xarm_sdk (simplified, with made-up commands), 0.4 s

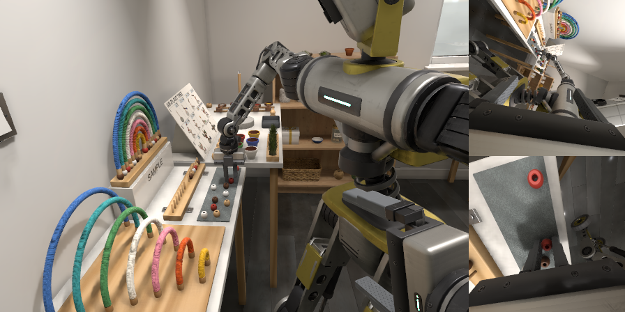R 150 -513 20, 0 0 -100, -88 48 0, 21. L 249 233 329, -9 -96 -25, 6 -26 96, 110. Base. Camera 488 456 587, -31 -85 -42, -93 37 -5
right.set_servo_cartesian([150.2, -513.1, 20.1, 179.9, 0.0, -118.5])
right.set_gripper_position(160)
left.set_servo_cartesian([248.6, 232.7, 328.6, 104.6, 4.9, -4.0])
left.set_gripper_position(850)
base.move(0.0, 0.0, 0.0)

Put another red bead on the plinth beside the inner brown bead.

right.set_servo_cartesian([154.3, -514.4, 54.1, 179.9, 0.1, -118.6])
right.set_gripper_position(114)
left.set_servo_cartesian([248.6, 232.7, 328.6, 104.6, 5.0, -4.0])
base.move(-0.2, 0.0, 0.0)
